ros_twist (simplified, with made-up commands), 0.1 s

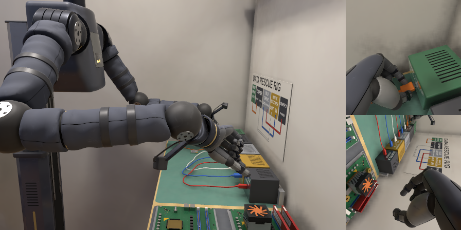R 534 -402 212, 78 -7 -63, 9 100 0, 16, tips 15 25 125, 15 69 126, 6 43 74, -10 40 66, -22 39 60. L 660 351 44, 47 -3 -88, -6 -100 0, 5, tips 15 -31 124, 16 -58 125, 7 -45 62, -10 -43 55, -22 -42 51. Base. Camera 341 -974 466, 5 97 -22, 100 -4 2

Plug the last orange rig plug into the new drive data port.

right_twist: {linear: {x: 0.000, y: 0.000, z: 0.000}, angular: {x: 0.00, y: 0.00, z: 0.00}}
right_gripper: {position: 0.017}
right_thumb: {thumb_x: 0.000, thumb_y: 0.000, thumb_z: 0.000}
right_index: {index_x: 0.000, index_y: 0.000, index_z: 0.000}
right_middle: {middle_x: 0.000, middle_y: 0.000, middle_z: 0.000}
right_ring: {ring_x: 0.000, ring_y: 0.000, ring_z: 0.000}
right_little: {little_x: 0.000, little_y: 0.000, little_z: 0.000}
left_twist: {linear: {x: 0.008, y: 0.005, z: 0.001}, angular: {x: -0.01, y: -0.01, z: -0.21}}
left_gripper: {position: 0.000}
left_thumb: {thumb_x: 0.000, thumb_y: 0.000, thumb_z: 0.000}
left_index: {index_x: 0.000, index_y: 0.000, index_z: 0.000}
left_middle: {middle_x: 0.000, middle_y: 0.000, middle_z: 0.000}
left_ring: {ring_x: 0.000, ring_y: 0.000, ring_z: 0.000}
left_little: {little_x: 0.000, little_y: 0.000, little_z: 0.000}
cmd_vel: {linear: {x: 0.000, y: 0.000}, angular: {z: 0.00}}
